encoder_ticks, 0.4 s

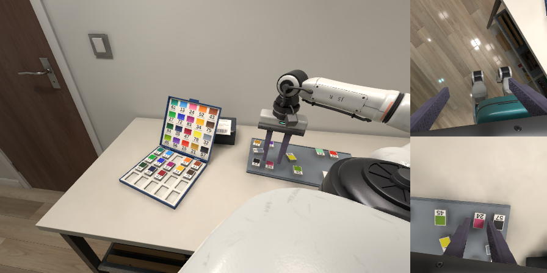R joints 91 119 -91 109 -90 90 -115, 206 -594 55, 0 0 -100, 97 26 0, 36. L joints 138 32 -91 111 -43 98 -98, 288 100 318, 0 0 -100, 0 -100 0, 128. Torso joints 291. Base. Head -55 35. Camera 120 -72 477, 47 -67 -57, -82 -57 0
3082,3407,1016,3291,1020,3075,738,36,3622,2416,1015,3306,1564,3166,928,128,291,0,0,2048,1422,2446

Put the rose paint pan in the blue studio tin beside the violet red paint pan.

3070,3403,977,3288,1009,3027,740,36,3623,2416,1015,3306,1564,3166,928,128,291,0,0,2048,1423,2446
